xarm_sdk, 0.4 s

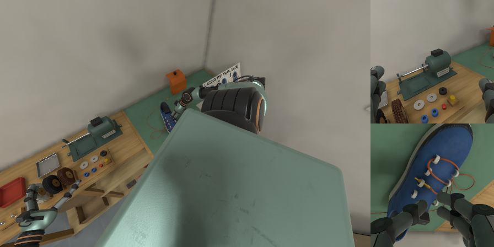R 403 -493 939, 44 19 -88, -13 98 14, 12, tips 0 -15 146, 12 14 146, -12 14 147. L 589 133 1075, 62 -76 -19, -78 -59 -20, 126, tips 0 75 145, 12 -74 147, -12 -74 147. Base. Head -62 57. Camera 85 -63 1649, 25 -48 -84, -89 -46 0
right.set_servo_cartesian([403.0, -492.8, 939.0, 170.7, 26.9, -176.8])
right.set_gripper_position(79)
right.move_thumb(0.0, -15.0, 145.7)
right.move_index(11.5, 14.1, 146.3)
right.move_middle(-11.5, 13.5, 146.7)
left.set_servo_cartesian([589.1, 133.3, 1074.6, -133.5, -73.7, -98.6])
left.set_gripper_position(850)
left.move_thumb(0.0, 75.1, 145.4)
left.move_index(11.5, -74.1, 146.5)
left.move_middle(-11.5, -74.1, 146.5)
base.move(0.0, 0.0, 0.0)
head.move(-62.4, 57.2)

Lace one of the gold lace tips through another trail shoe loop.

right.set_servo_cartesian([402.3, -492.9, 939.0, 170.7, 26.9, -176.8])
right.set_gripper_position(808)
right.move_thumb(0.0, -75.2, 144.9)
right.move_index(11.5, 72.6, 146.6)
right.move_middle(-11.5, 72.6, 146.9)
left.set_servo_cartesian([588.5, 133.1, 1075.0, -133.1, -73.7, -99.0])
base.move(-0.1, -0.1, 0.0)
head.move(-62.3, 57.2)
